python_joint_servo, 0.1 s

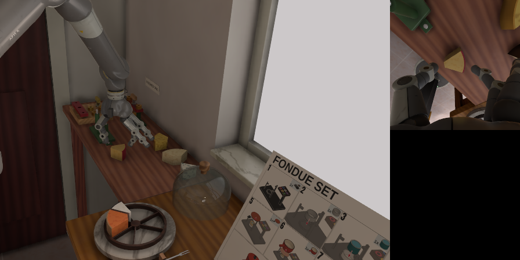R joints 3 42 14 102 -30 45 67, 612 68 965, 1 -3 -100, 54 -84 3, 78, tips 0 -52 176, 30 124 157, 0 49 178, -30 125 157. Torso joints 875. Camera -80 -904 1591, 69 58 -43, 68 -73 8
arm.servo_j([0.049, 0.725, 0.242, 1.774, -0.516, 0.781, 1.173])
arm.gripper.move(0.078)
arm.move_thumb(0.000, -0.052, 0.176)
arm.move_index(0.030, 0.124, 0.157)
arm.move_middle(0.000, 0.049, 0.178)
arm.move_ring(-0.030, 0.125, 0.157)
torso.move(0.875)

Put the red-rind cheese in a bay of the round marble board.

arm.servo_j([0.044, 0.745, 0.230, 1.787, -0.510, 0.728, 1.203])
arm.gripper.move(0.068)
arm.move_thumb(0.000, -0.047, 0.176)
arm.move_middle(0.000, 0.045, 0.178)
